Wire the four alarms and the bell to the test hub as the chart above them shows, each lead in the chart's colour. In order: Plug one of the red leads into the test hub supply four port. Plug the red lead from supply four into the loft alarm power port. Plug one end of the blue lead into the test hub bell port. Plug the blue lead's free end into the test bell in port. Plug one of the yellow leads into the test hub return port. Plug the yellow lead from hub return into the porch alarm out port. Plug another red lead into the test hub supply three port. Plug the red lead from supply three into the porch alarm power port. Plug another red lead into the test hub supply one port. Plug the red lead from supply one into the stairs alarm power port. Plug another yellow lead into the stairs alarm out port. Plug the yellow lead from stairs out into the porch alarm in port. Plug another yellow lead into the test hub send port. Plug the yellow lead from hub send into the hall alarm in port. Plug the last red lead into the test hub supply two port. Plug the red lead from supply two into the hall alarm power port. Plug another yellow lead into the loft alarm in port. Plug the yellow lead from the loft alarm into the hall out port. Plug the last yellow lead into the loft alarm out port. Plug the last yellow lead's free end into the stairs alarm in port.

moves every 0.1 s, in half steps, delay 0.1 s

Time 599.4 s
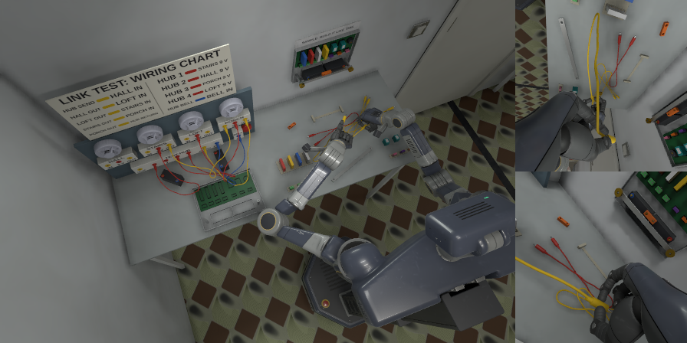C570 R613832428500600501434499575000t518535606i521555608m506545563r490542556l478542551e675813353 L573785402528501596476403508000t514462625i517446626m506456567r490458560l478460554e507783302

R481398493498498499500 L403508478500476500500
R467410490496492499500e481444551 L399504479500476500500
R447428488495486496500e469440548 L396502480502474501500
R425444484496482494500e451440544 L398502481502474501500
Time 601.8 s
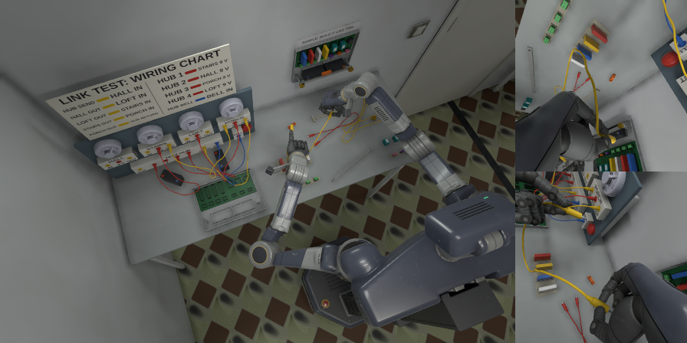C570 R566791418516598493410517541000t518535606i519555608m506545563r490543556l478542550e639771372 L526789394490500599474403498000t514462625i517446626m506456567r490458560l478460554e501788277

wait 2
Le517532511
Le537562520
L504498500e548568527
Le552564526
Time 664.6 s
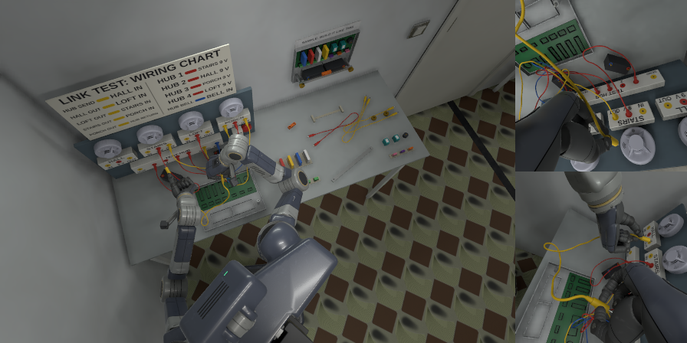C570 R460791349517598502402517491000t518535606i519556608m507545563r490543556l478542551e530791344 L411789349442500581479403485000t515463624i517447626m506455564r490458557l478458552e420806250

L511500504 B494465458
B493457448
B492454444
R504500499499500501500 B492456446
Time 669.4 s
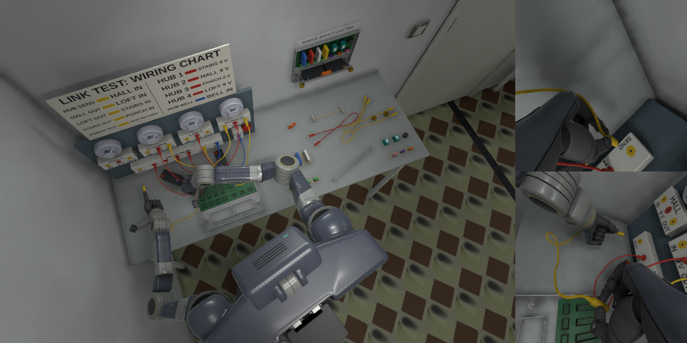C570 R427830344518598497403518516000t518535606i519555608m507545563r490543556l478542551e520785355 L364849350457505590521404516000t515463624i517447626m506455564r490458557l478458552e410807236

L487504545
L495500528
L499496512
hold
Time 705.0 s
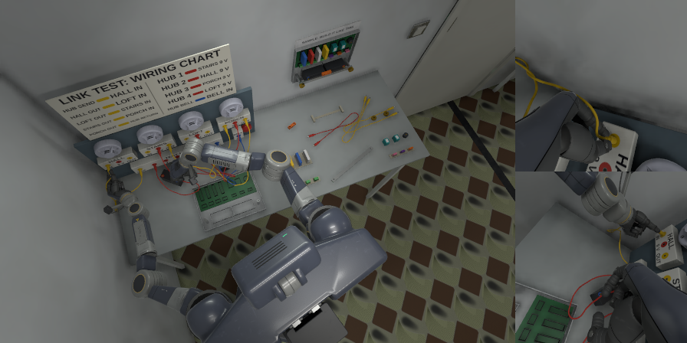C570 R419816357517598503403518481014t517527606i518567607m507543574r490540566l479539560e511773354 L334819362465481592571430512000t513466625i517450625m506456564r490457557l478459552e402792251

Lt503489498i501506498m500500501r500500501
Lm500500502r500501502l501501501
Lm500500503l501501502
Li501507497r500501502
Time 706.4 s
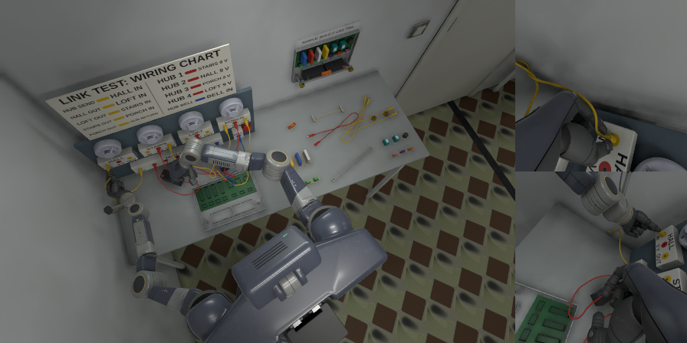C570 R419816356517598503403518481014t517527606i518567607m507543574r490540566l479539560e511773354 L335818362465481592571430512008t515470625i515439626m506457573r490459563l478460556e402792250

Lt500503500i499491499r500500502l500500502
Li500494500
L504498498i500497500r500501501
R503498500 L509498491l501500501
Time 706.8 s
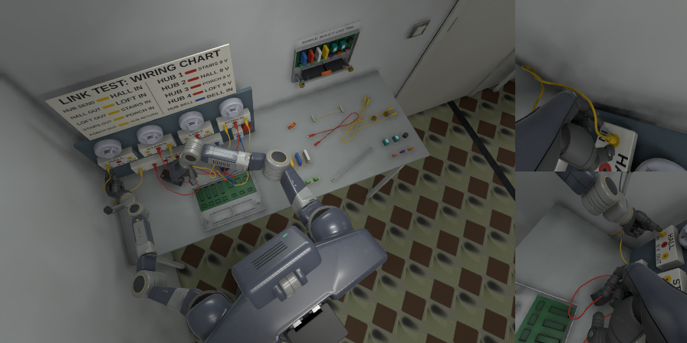C570 R419816356517598503403518481014t517527606i518567607m507543574r490540566l479539560e511773354 L334818362465481592571430512019t515475625i515427625m506456574r490459566l478460558e402792250

R501496498 L512498484i500501501
R501496498 L518500471i500502501
L526500457i500503501l500501501
R503498500 L534498446i500504500
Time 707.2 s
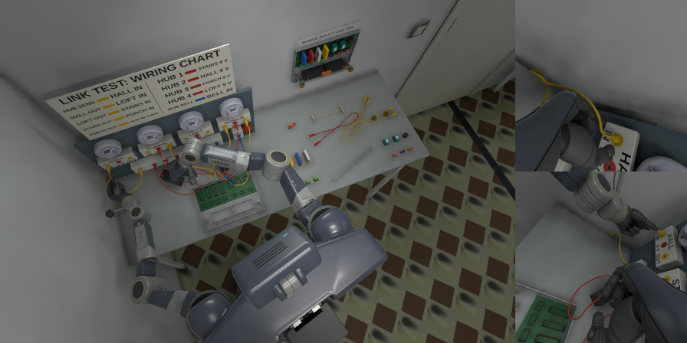C570 R418816357517598503403518481014t517527606i518567607m507543574r490540566l479539560e510773354 L337819357465481592571430512018t515475625i515428625m506456574r490460566l479460559e401794246

L539494439501500498500
L542490434505498489500
L545486431511494478500
L543482430517492463500i500501500e509504430
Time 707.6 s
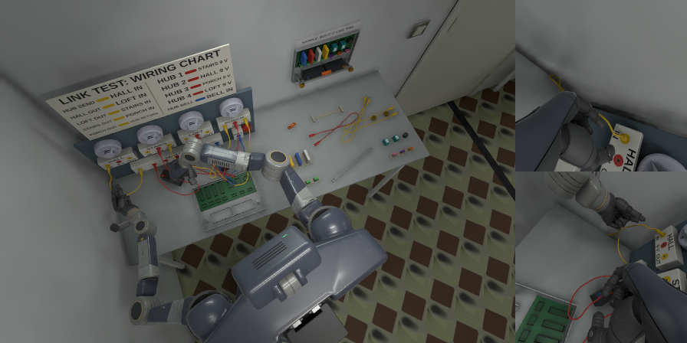C570 R418816357517598503403518481014t517527606i518567607m507543574r490540566l479539560e510773354 L345818343463481591566426511017t515475625i515431625m506456574r490460566l478461560e401797230

L542482432520490452500
L542482432521488446500
L542482432523488445500
L541482433523488445500
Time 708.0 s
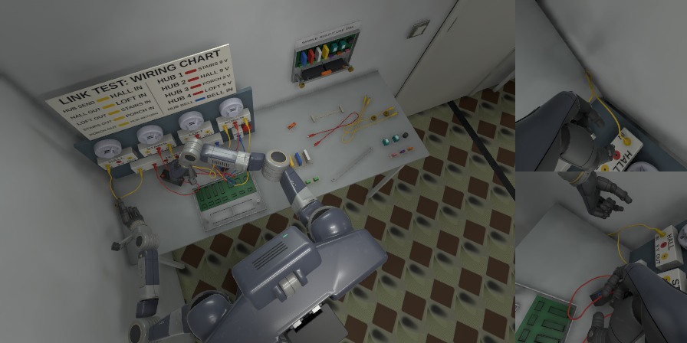C570 R418816357517598503403518481014t517527606i518567607m507543574r490540566l479539560e510773354 L354814326447485583529404501016t515475625i515431625m506456574r490460566l478461560e404796210

L539482432520488445500e514484439
L537482435520488448500
L535482441520490452500
L526486457514492463500
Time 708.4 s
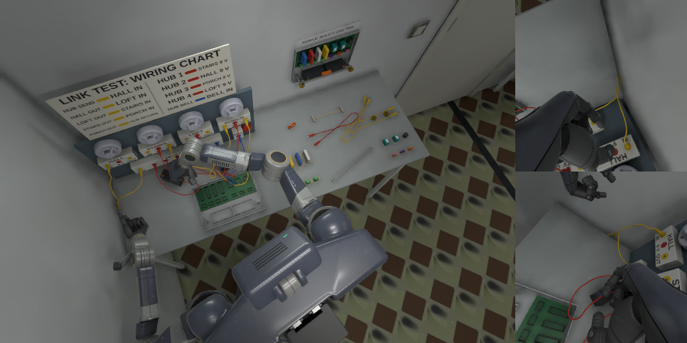C570 R418816357517598503403518481014t517527606i518567607m507543574r490540566l479539560e510773354 L362811311436496577491401487016t515475625i515431625m506456574r490460566l478461560e409792196

L517490473509494477500
L508494489505498489500
L502496497
hold
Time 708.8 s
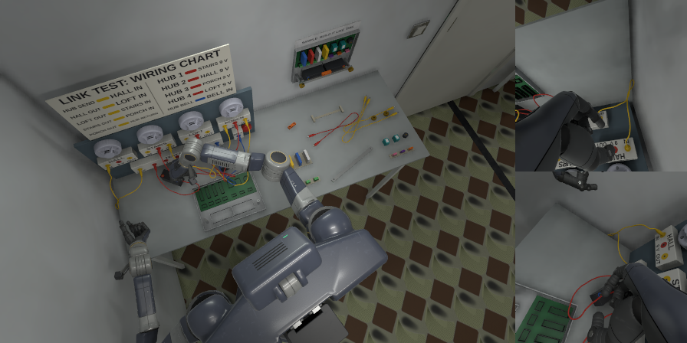C570 R418816357517598503403518481014t517527606i518567607m507543574r490540566l479539560e510773354 L364810307434500575480404483016t515475625i515431625m506456574r490460566l478461560e410791193

hold
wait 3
L503500502
R504498498
hold
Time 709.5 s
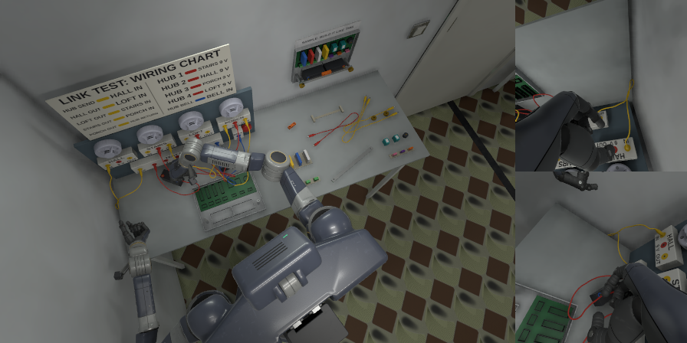C570 R418816357517598503403518481014t517527606i518567607m507543574r490540566l479539560e510773354 L364811308434500575480404483016t515475625i515431625m506456574r490460566l478461560e410791193

hold
hold
Le512528511
Le528554520
R504498501 Le533562526
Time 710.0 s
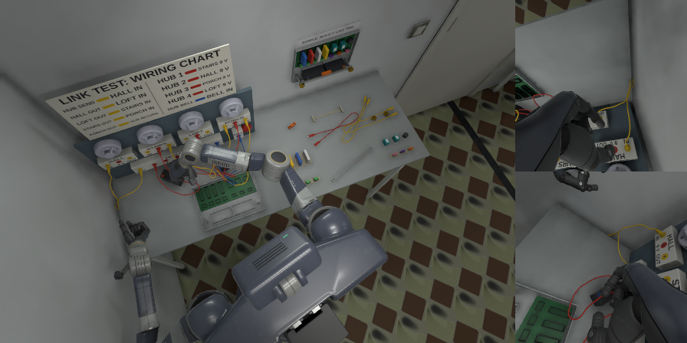C570 R418816356517598503403518481014t517527606i518567607m507543574r490540566l479539560e510773354 L364810308434500575480404483016t515475625i515431625m506456574r490460566l478461560e411794193

Le533560529
L503498500e534556535
Le535552537
Le531544535
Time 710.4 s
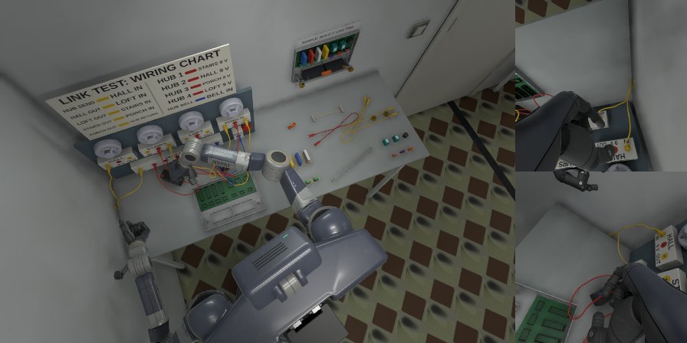C570 R418816357517598503403518481014t517527606i518567607m507543574r490540566l479539560e510773354 L364810308434500575480404483016t515475625i515431625m506456574r490460566l478461560e421810201

hold
hold
R505496496t500501500 L501496498
R511486488t500502500i500499500 L504480498
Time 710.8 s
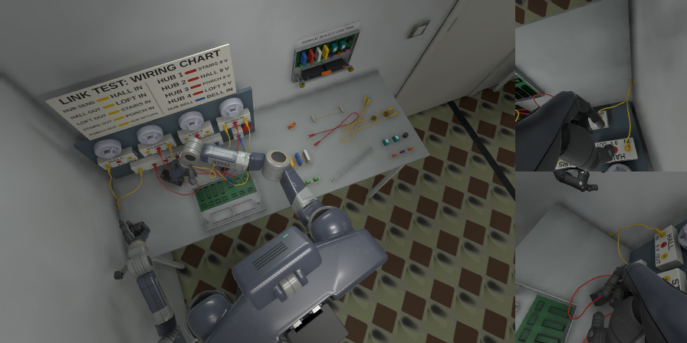C570 R418816357517598503403518481014t517527606i518567607m507543574r490540566l479539560e510773354 L364810308434500575480404483016t515475625i515431625m506456574r490460566l478461560e423812203

R519474477t500506498i500495498m500500498r500500498l500500498 L504458498
R532454459499502502500t500502500i500499500m499500500r500501500l500499500 L504428498
R540442448t501506498i501495498m500500499r500501498l500500498 L504408498
R536450454t500499500i500499500m500500501r500500501l500500501 L504418498
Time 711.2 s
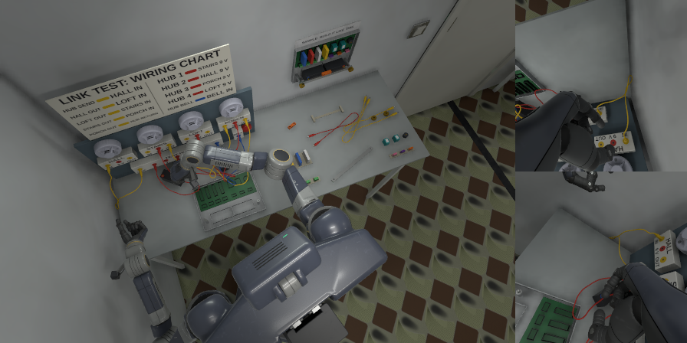C570 R422810351517599503403517482008t517531605i518564606m506543573r490540565l479539559e514772356 L363802307434500575480404483016t515475625i515431625m506456574r490460566l478461560e418808203

R525466469t501504498i501494498m500500499r500500499l500501499e507486507 L504444498500498500500
R513482485t500497502i499502502m500500501r500500502l500500501e504486505 L503472500
R506494495r500500501e499492502
Re498502499
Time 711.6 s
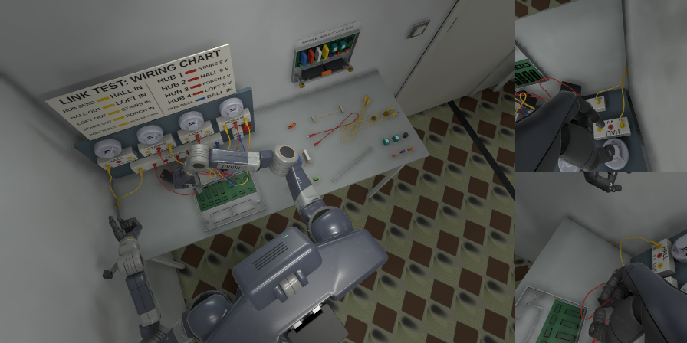C570 R427802344517599503403517482006t518532605i518562607m506543573r490540565l478539559e517770358 L364789307433500574480404483016t515475625i515431625m506456574r490460566l478461560e410801204

Rt500498500
hold
B500499499
R503498500 B500493496
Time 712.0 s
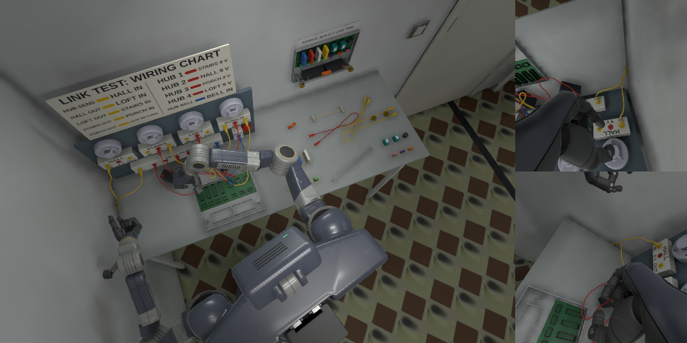C570 R427802344517599503403517482010t518529606i518564608m506543574r490540566l478539559e517770358 L364789307433500574480404483016t515475625i515431625m506456574r490460566l478461560e411801205

B500482490
B501469483
B501458477
B501449472
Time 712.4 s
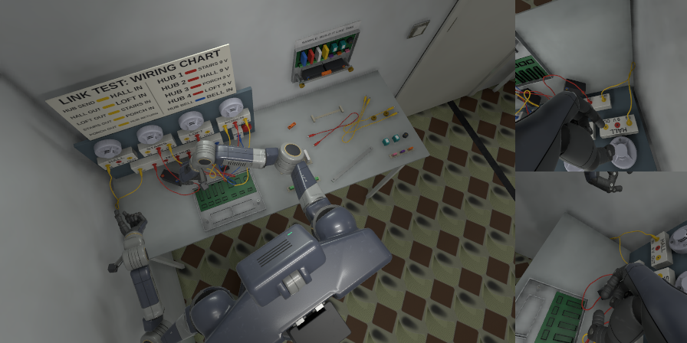C570 R438802353517598502403518486010t518529606i518564608m506543574r490540566l478539559e533770366 L373789318436500577479404483016t515475625i515431625m506456574r490460566l478461560e418801218

L508496503499500502500 B501442468
B501439465
B500439465
B500441466
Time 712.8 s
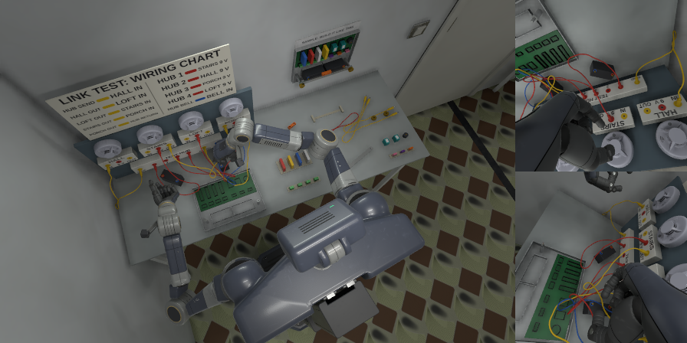C570 R467802374517599500402517494010t518529606i518564608m506543574r490540566l478539559e558770376 L400789345443500582479403486016t515475625i515431625m506456574r490460566l478461560e432801237

B500445469
B501452473
B501462479
B501473485
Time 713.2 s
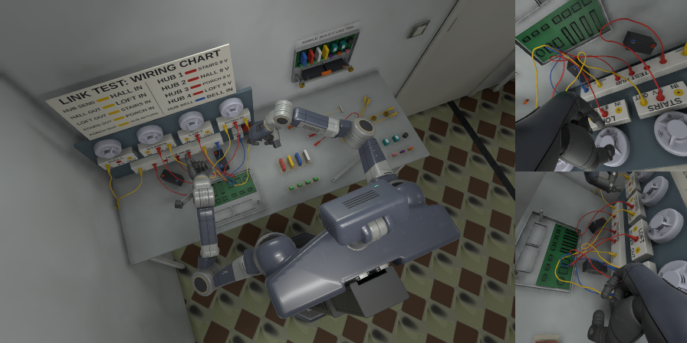C570 R503802393517599499401517505010t518529606i518564608m506543574r490540566l478539559e595770387 L433789372452500588478403488016t515475625i515431625m506456574r490460566l478461560e455801262

B500486492
hold
hold
hold
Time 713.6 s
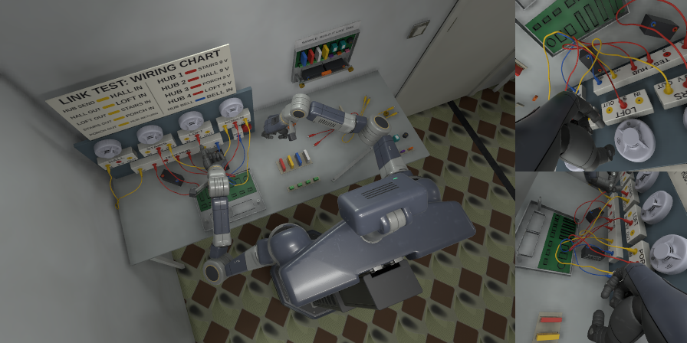C570 R511802397516599498402517507010t518529606i518564608m506543574r490540566l478539559e600770388 L440789377454500589477403488016t515475625i515431625m506456574r490460566l478461560e459801265

hold
hold
hold
L505498498
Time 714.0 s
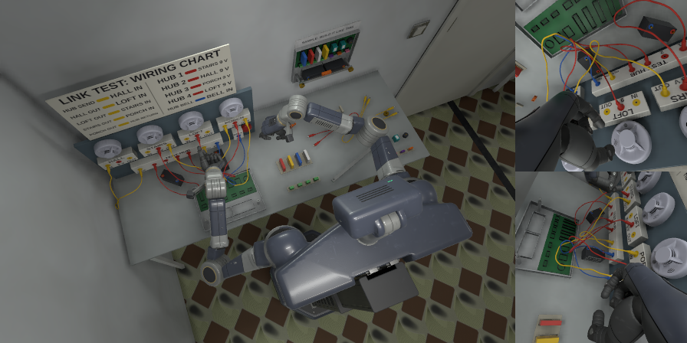C570 R509802396517599498402517507010t518529606i518564608m506543574r490540566l478539559e600770387 L439789376454500589477403488016t515475625i515431625m506456574r490460566l478461560e458801265

hold
hold
hold
R517504507500506500500
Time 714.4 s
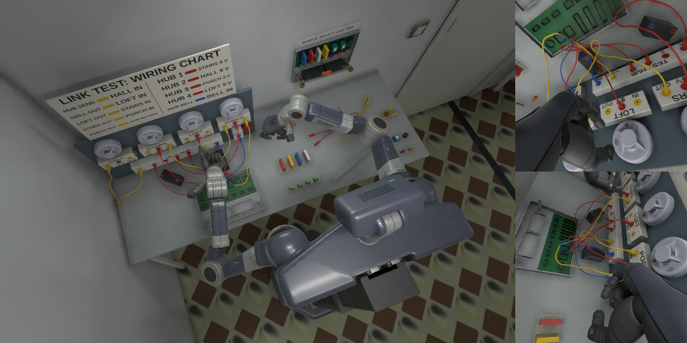C570 R509802396517599498402517507010t518529606i518564608m506543574r490540566l478539559e600770387 L439789376454500589477403488016t515475625i515431625m506456574r490460566l478461560e459801265

R534512518502514501500
R558522533503526503500
R575528544503536503500
R585532551504542501500e579526497
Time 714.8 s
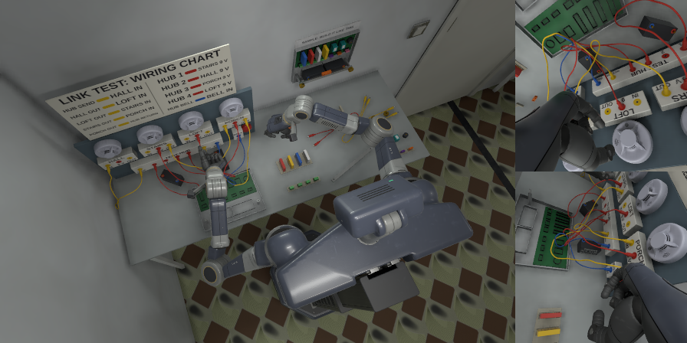C570 R516805400516599498403516518010t518529606i518564608m506543574r490540566l478539559e607773388 L439789376454500589477403488016t515475625i515431625m506456574r490460566l478461560e459801265

R588534554504544501500e578522492
R590536555504544501500e574526486
R588536554504544501500e570528480
R589536552504544501500
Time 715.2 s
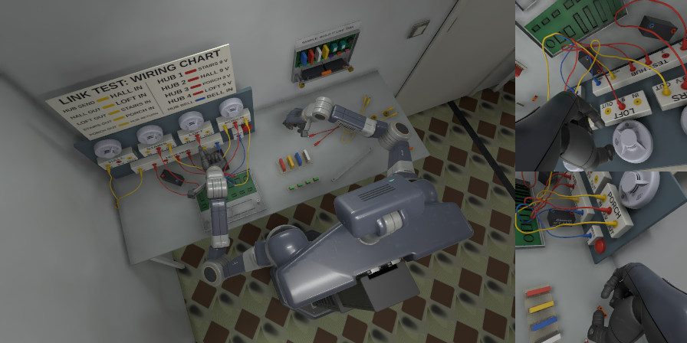C570 R537814414513599495416513553010t518529606i518564608m506543574r490540566l478539559e628781385 L439789376454500589477403488016t515475625i515431625m506456574r490460566l478461560e459801265

R588534554506544502500
R590536555506544502500
R588536554504544501500e547522473
R588534554504544501500e542516476
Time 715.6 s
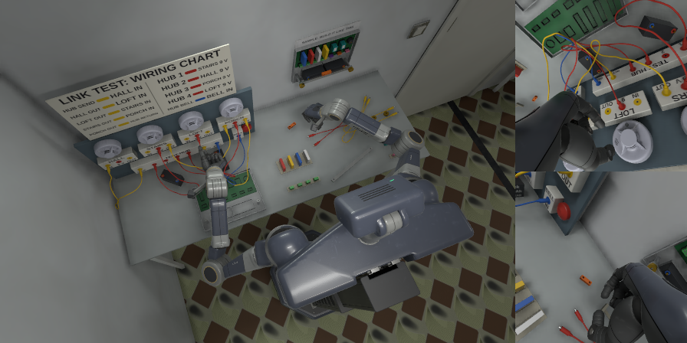C570 R554821425509599495435510575010t518529606i518564608m506543574r490540566l478539559e638786380 L439789376454500589477403488016t515475625i515431625m506456574r490460566l478461560e459801265

R588534554504544501500e534518475
R589536552504544501500e527520474
R589536552504544501500e522520476
R588534554506544500500e516518481
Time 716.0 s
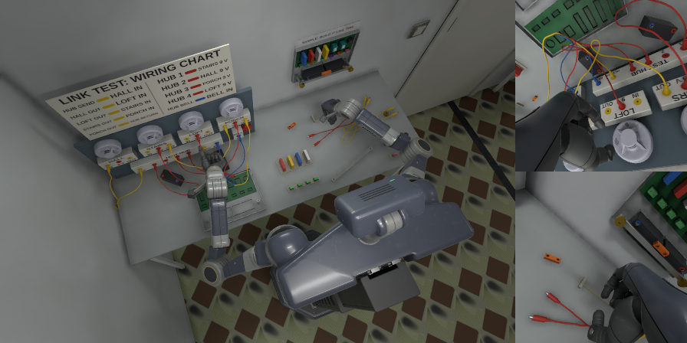C570 R576830439505600494468507595010t518529606i518564608m506543574r490540566l478539559e647792373 L439789376454500589477403488016t515475625i515431625m506456574r490460566l478461560e459801265

R588534554506544500500e512514485
R589536552504544501500e507512488
R589536552504544501500e501510492
R587534553506544502500e496506499
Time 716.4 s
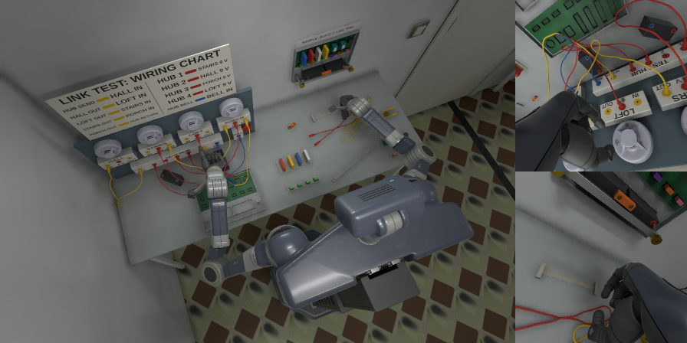C570 R593838449503600496497504600010t518529606i518564608m506543574r490540566l478539559e649794370 L439789376454500589477403488016t515475625i515431625m506456574r490460566l478461560e458801265

R585536553506544502500e492502503
R578538548506540502500
R567542542504534500500
R545552526503522499500
